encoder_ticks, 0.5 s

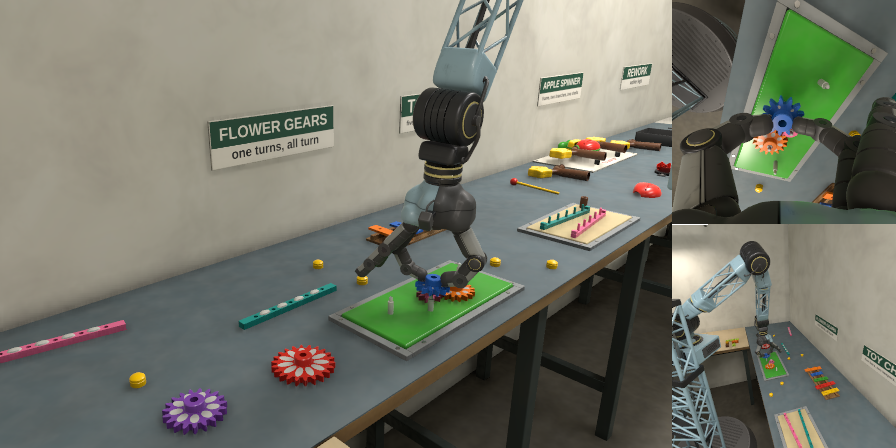R joints 72 50 40 131 97 -30 -106, 442 -286 69, 3 -2 -100, 80 -60 3, 22, tips 0 -26 158, 30 117 164, 0 20 160, -30 111 168. Torso joints 586. Base. Camera 765 534 478, -18 -93 -33, -98 19 0
2868,2620,2504,3538,3155,1710,838,22,0,-26,158,30,117,164,0,20,160,-30,111,168,586,0,0,2048

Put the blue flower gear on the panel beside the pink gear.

2861,2633,2494,3532,3136,1713,834,7,0,-24,157,30,117,164,0,17,159,-30,111,168,586,0,0,2048
